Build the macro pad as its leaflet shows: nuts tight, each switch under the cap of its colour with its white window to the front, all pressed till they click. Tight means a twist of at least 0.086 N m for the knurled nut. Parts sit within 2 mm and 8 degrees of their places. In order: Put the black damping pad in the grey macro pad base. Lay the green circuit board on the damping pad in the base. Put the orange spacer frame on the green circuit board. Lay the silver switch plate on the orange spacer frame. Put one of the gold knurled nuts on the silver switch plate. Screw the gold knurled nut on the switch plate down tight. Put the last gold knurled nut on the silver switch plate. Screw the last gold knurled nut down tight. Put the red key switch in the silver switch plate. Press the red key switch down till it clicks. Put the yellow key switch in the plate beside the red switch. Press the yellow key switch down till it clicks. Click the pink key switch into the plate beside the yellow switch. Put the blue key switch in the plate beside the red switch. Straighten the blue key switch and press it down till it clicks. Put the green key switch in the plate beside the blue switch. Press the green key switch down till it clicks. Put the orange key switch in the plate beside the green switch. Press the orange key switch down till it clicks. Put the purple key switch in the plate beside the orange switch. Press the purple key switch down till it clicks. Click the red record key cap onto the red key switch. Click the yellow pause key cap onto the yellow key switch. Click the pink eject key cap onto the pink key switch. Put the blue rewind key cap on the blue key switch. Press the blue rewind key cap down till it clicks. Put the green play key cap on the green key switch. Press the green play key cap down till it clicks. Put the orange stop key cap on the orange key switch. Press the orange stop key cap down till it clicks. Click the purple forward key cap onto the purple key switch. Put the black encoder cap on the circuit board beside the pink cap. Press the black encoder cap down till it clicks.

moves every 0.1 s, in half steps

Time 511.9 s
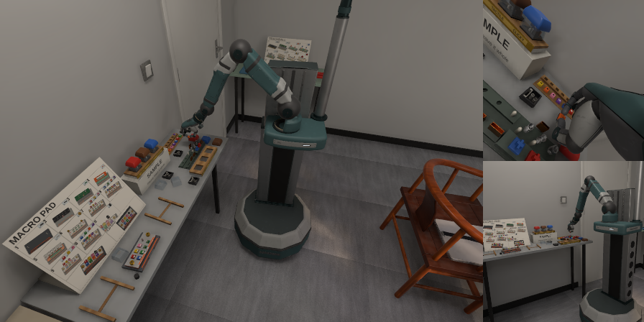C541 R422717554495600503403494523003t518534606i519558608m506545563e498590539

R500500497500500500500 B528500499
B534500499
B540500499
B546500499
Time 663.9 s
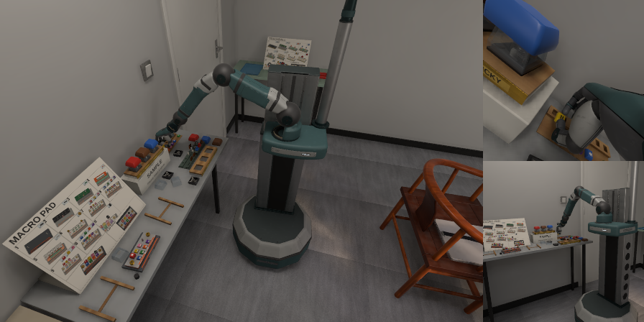C541 R387725542493600495405495531005t518532607i518560607m507544563e480611525

R521498491
R541494482500498500500
R564488473
R581488466500496500500
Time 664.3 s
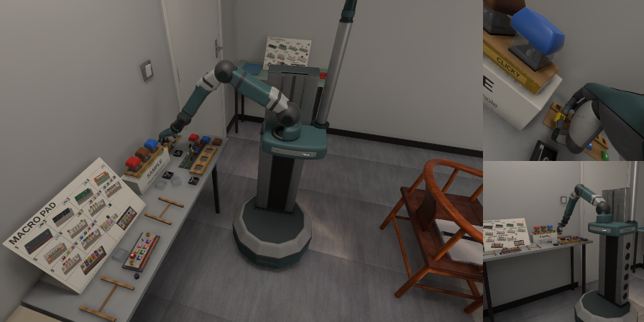C541 R395724539493600495405494530005t518532607i518560607m507545563e483606524

R590488461
R594486459500496500500
R593486460
R585488464500496497500
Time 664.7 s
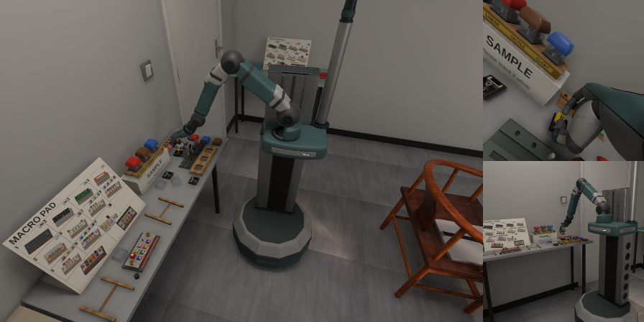C541 R411721532492600495404494528005t518532607i518560607m507545563e490595520

R566490471500496497500
R545494478
R523496488
R509500495
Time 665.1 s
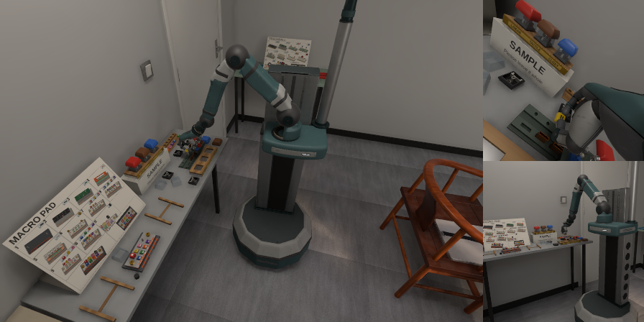C541 R424719526493600495404494526005t518532607i518560607m507545563e495590518

hold
hold
hold
B502500500
B507500500
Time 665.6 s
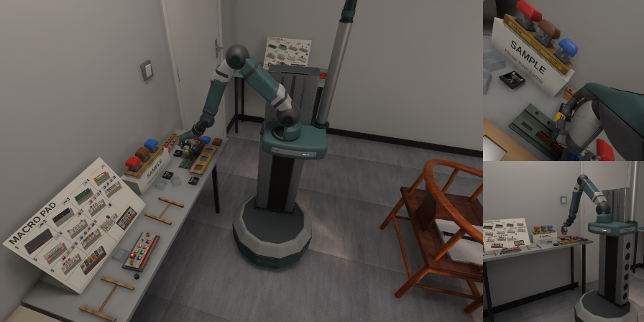C541 R424719526493600495404495526005t518532607i518560607m507545563e495590518

B514500500
B522500500
B530500500
B537500500
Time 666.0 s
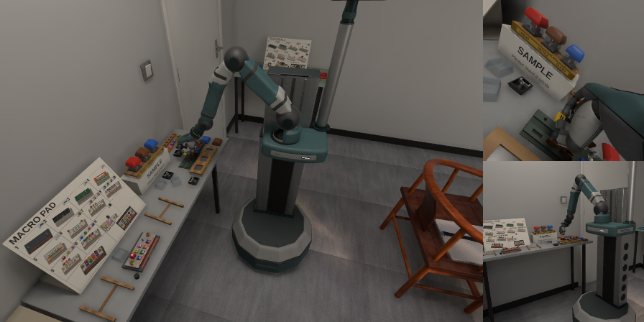C541 R423719518493600494404495526005t518532607i518560607m507545563e493590510

B544500500
B550500499
B556500499
B561500499
